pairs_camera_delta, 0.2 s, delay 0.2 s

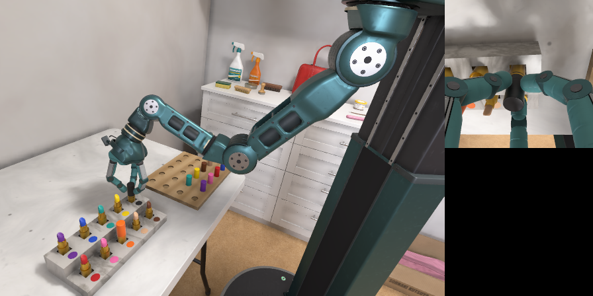R -268 113 700, -11 91 40, 85 -13 51, 18, tips 0 -17 151, 10 6 149, -20 11 152. Base. Camera 551, 12 -88 -46

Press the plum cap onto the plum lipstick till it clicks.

position x=+5 y=-20 z=-9 rotation rx=+1.6 ry=+0.4 rz=+1.0 grip=+24 thumb thumb_x=+0 thumb_y=-11 thumb_z=+1 index index_x=+15 index_y=+9 index_z=+4 middle middle_x=-5 middle_y=+3 middle_z=+0 | base forward=+0 left=+0 turn_left=+0.0
